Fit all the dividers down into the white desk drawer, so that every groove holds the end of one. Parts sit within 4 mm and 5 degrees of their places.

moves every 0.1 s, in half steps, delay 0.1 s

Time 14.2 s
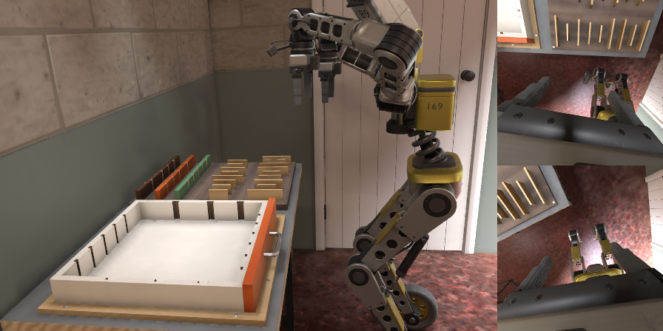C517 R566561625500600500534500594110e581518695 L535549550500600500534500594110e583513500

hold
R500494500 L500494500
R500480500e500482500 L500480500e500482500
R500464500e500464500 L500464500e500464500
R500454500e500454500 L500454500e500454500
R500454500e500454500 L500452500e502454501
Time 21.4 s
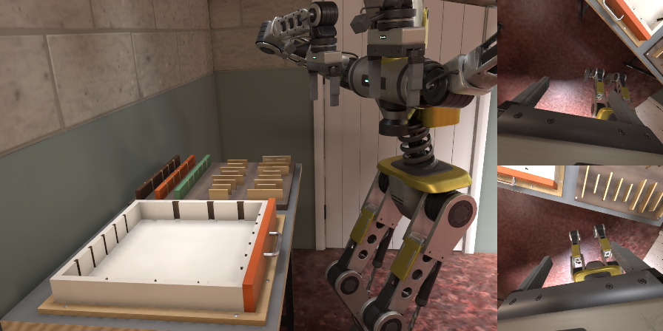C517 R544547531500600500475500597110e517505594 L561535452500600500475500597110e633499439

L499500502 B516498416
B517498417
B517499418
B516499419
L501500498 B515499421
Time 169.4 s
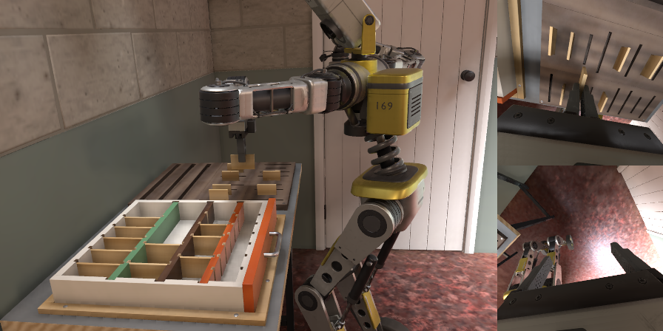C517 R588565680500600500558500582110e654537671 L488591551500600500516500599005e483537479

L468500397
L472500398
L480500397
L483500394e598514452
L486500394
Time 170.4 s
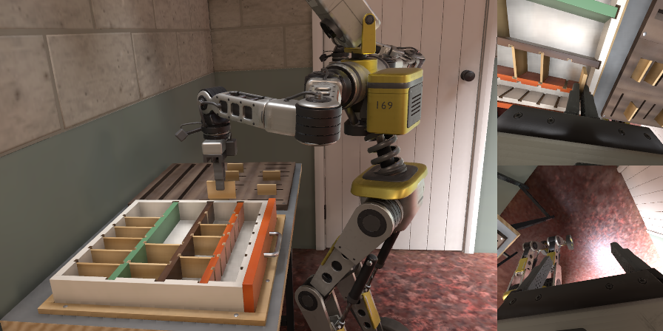C517 R588565680500600500558500582110e654537671 L476592496500600500516500599005e531543449

L496506482
hold
hold
hold
L499512502
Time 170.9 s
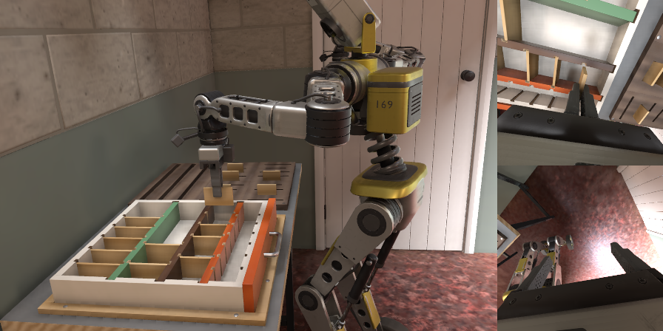C517 R588565680500600500558500582110e654536671 L475593490500600500516500599005e534543448

L499524502
L500528500
L500526500
L500532500
L500540500
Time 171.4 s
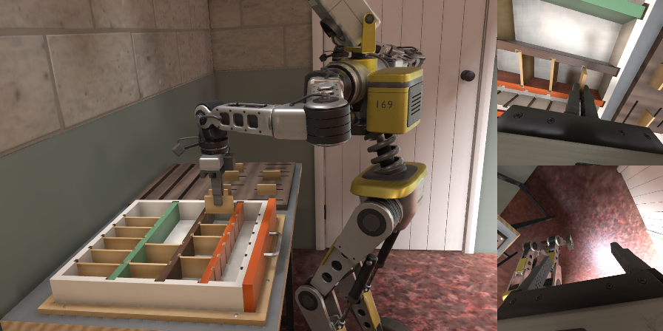C517 R588565680500600500558500582110e654536671 L475599490500600500516500599005e534543448

L500544500e497506501
L500544500
L500534500
L500520500
L500510500
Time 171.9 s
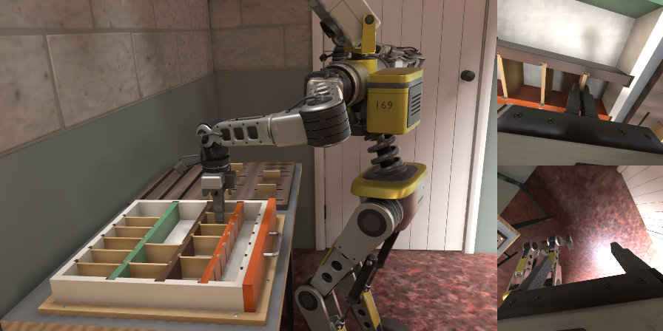C517 R588565680500600500558500582110e654537671 L475610490500600500516500599005e533543449

hold
hold
L500502500500500500521
hold
hold
L500500500
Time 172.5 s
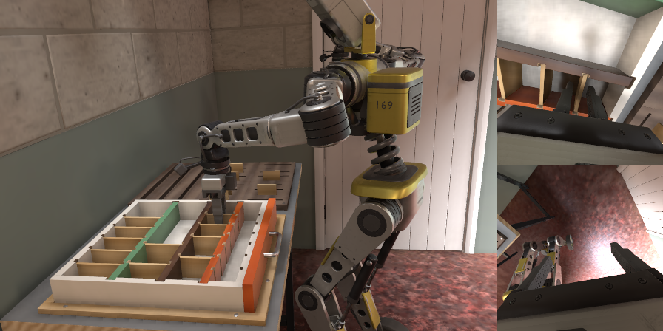C517 R588565680500600500558500582110e654537671 L475611490500600500516500599026e532543449

L500496500
L500488500
L500476500
L500464500
L500456509
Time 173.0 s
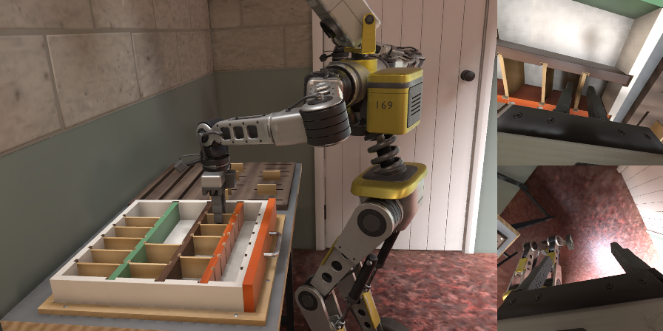C517 R588565680500600500558500582110e654537671 L475608490500600500516500599026e533542449

L497456526e482506504
L494466547
L494478568
L493490583
L490498595
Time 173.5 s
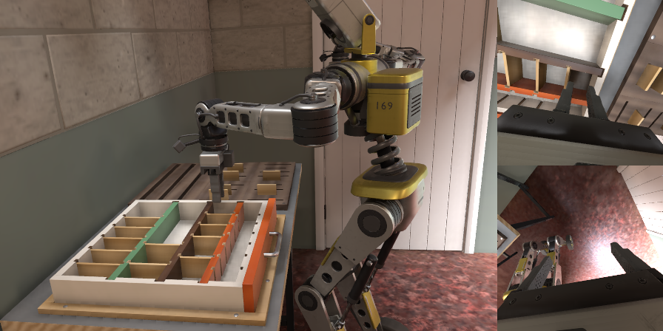C517 R588565680500600500558500582110e654537671 L474598500500600500516500599026e526543450

L490502600
L491504598
L491512594
L491522586
L494524568
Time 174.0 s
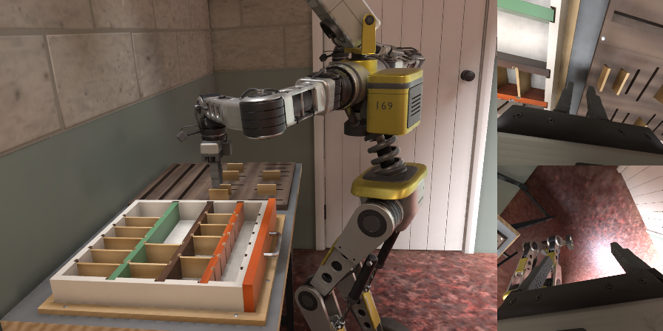C517 R588565680500600500558500582110e654537671 L472599526500600499516501599026e501540461

L495520545
L496514523
hold
hold
hold
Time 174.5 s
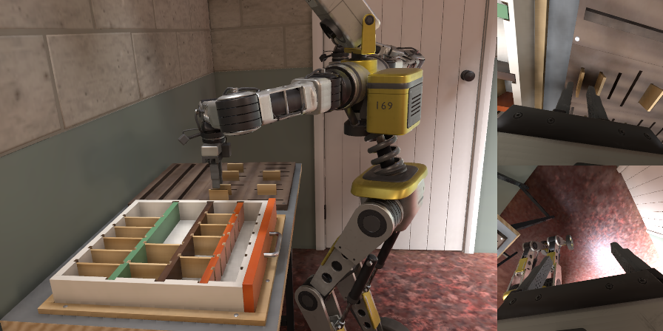C517 R588565680500600500558500582110e654537671 L471604537500600500516500599026e491540469

hold
L500512500
L500526500
L500534500
L500530500
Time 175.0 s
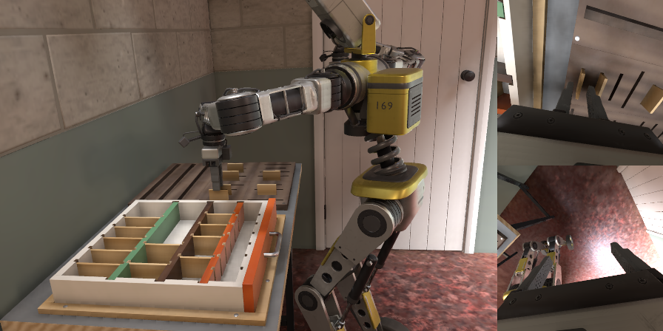C517 R588565680500600500558500582110e654537671 L471605537500600500516500599026e491540469

L500522500
L500512500
hold
hold
L500500500500500500474
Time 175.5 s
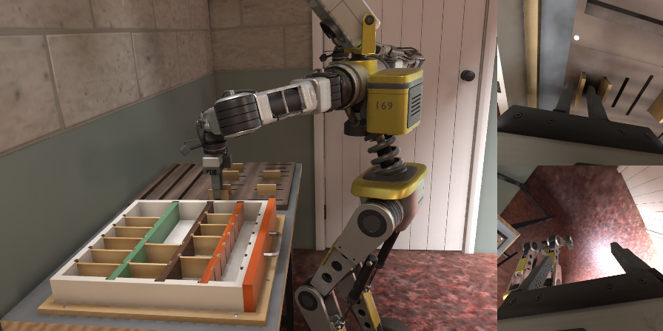C517 R588565680500600500558500582110e654537671 L471611537500600500516500599026e491541470

hold
hold
hold
L500498500
L500490500
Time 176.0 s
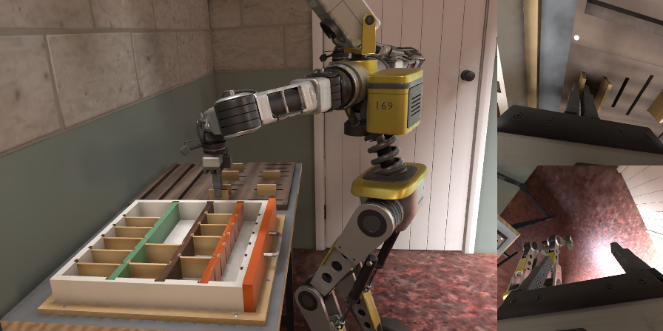C517 R588565680500600500558500582110e654537671 L471611537500600500516500599005e491541470

L500478500
L500462500
L499448497
L502436480
L505432462
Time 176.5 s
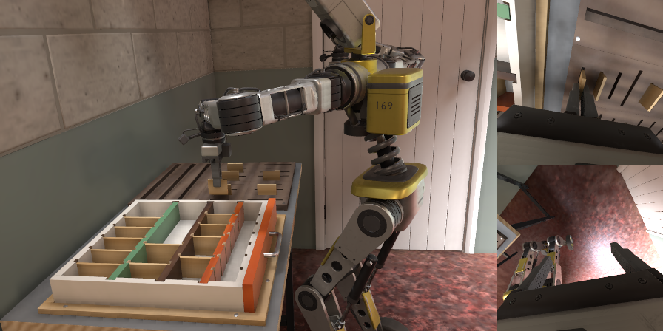C517 R588565680500600500558500582110e654537671 L471602536500600500516500599005e492540468

L507446433
Re502500501 L510466412e580512444
L511484398e595520445
L511496394
L512500392
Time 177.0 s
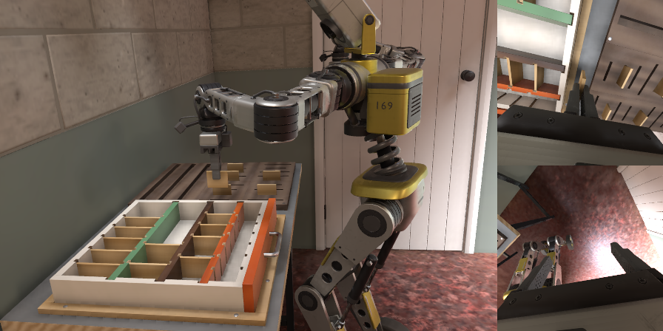C517 R588565680500600500558500582110e654537671 L473591518500600500516500599005e510542456

L513502390
L512500392e591516480
L510500391e579518489
L510500391
L512500392
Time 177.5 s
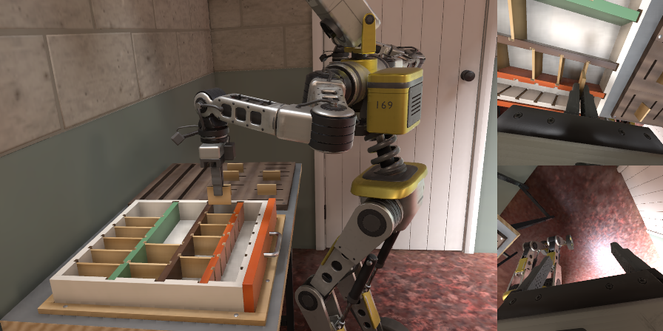C517 R588565680500600500558500582110e654537671 L476591485500600500516500599005e536546448

L512500392500502500500
L512500392e545504502
L510500391e533504502
L509500393e524500502
L511500394e515496502
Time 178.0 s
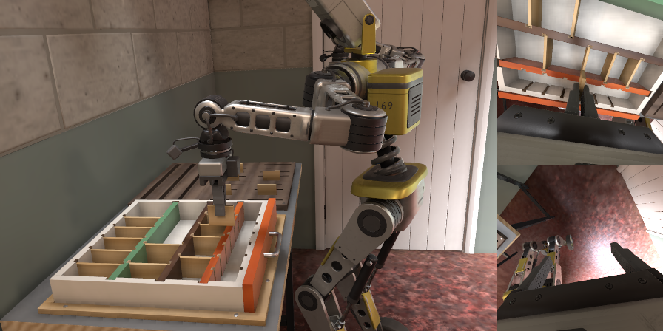C517 R588565680500600500558500582110e654537671 L479591455500600501517499599005e550547448

L511500394e509494500
L512504397e498494499
L509506406e494494499
L506508432e488496498
L503508458
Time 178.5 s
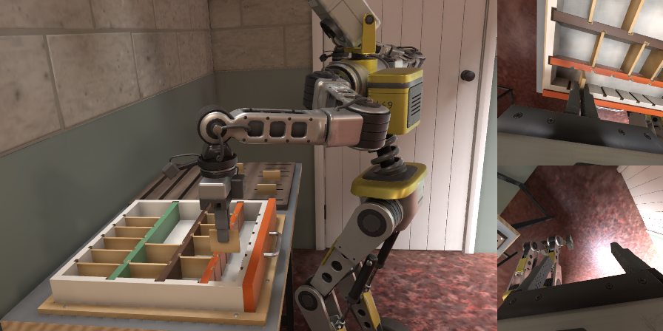C517 R588565680500600500558500582110e654537671 L482592428500600501517499599005e551546448

L501506482
L500502496498500499500
hold
hold
L499512502
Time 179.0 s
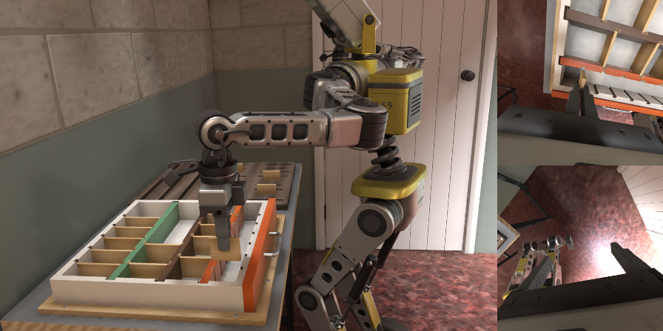C517 R588565680500600500558500582110e654537671 L483593424500600500517500599005e550545448

L499522502
L500526500
L500526500
L500532500
L498540499
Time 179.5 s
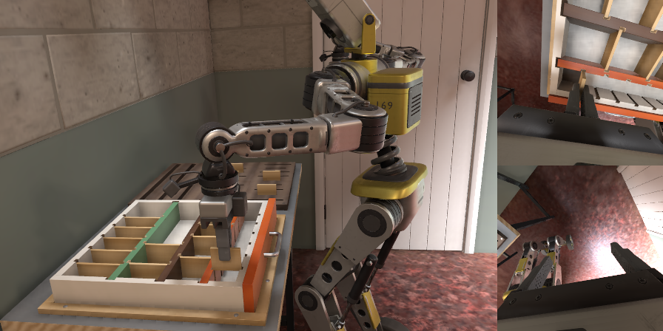C517 R588565680500600500558500582110e654537671 L483599425500600500517500599005e550547448

L500544500
L500544500499502502500
L500534500
L500520500500500500500
L500510500
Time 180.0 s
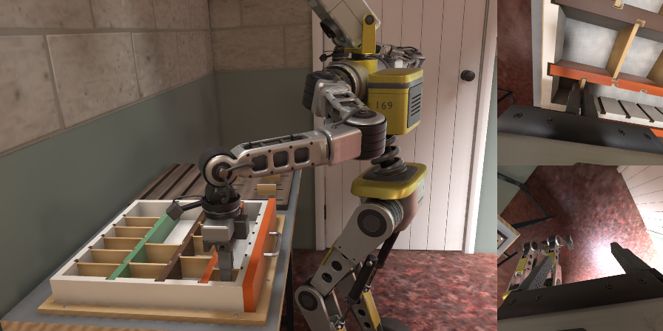C517 R588565680500600500558500582110e654537671 L483610424500600500517500598005e550550449

hold
hold
L500502500500500500521
hold
hold
hold
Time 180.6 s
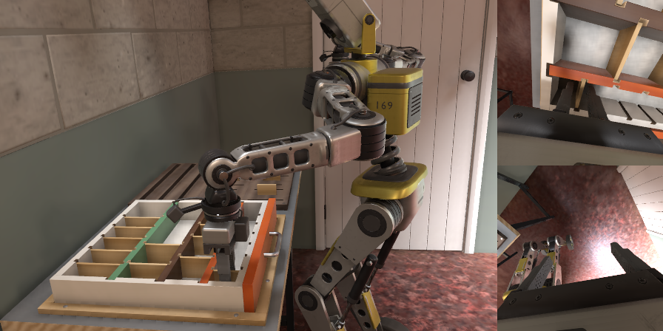C517 R588565680500600500558500582110e654537671 L483610424500600500517500599026e550550449

hold
L500492500
L500482500
L500470500e498498499
L500460504
L497456526
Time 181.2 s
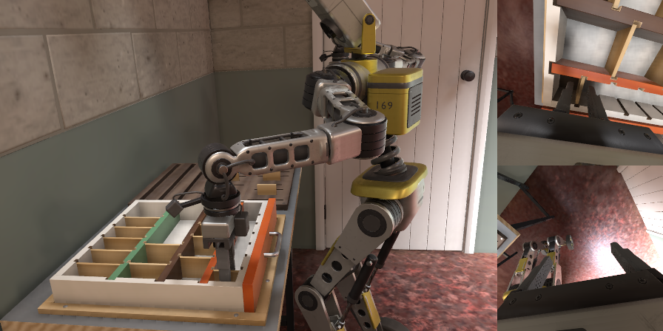C517 R588565680500600500558500582110e654537671 L483607424500600500517500599026e550550449

L495456550
L494470577
L492488596
L490498604
L492500605e493510501
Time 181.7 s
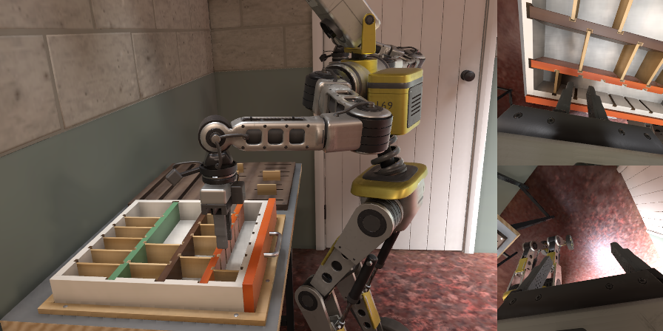C517 R588565680500600500558500582110e654537671 L481598440500600499517501599026e553548449

L492500605e487510499
L491500607e476506498
L491500607e467504498
L489500606
L489500606
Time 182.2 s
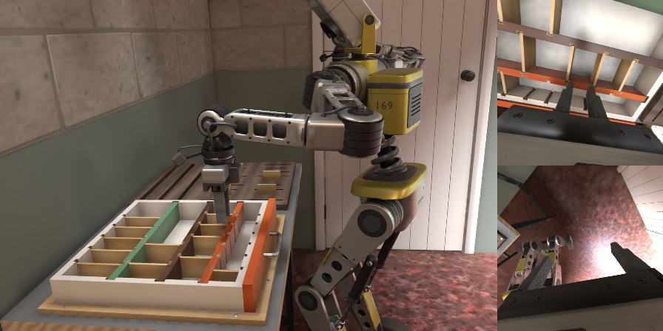C517 R588565680500600500558500582110e654537671 L479598469500600499517501599026e548549448

L492502605
L492500605e428496506
L492500605e418496512
L490500604502498501500e412488518
L490500604e406482525
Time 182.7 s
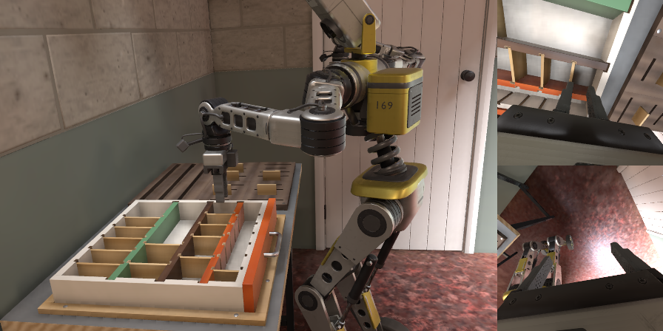C517 R588565680500600500558500582110e654537671 L477598495500600499517501598026e529547450

L491500607
L491500607
L490502604
L491506603
L492516596
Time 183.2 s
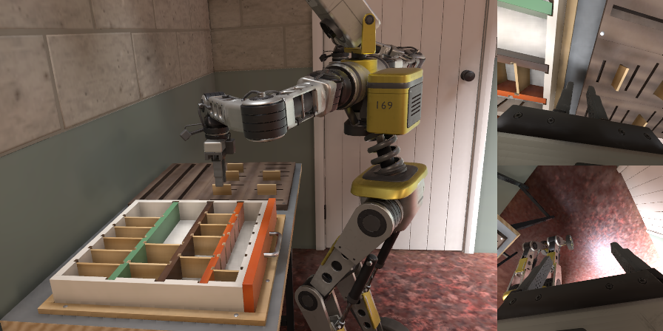C517 R588565680500600500558500582110e654537671 L474598527499600499517501599026e501541461

L492524587
L494524563
L496518537
L498508515
hold
